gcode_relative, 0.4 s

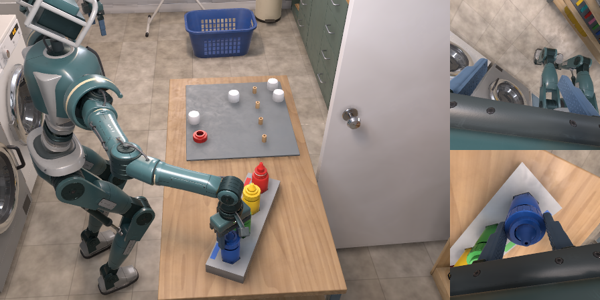R 203 -776 924, 0 -1 -100, -100 -7 0, 55. L 286 366 1077, 1 0 -100, 0 -100 0, 110. Base. Camera -250 -1434 2017, 40 61 -68, 83 -55 0

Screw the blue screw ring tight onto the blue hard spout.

T1 G91 G1 X0.1 Y-0.2 Z-0.5 A0.0 B-0.1 C-45.1 S45.5
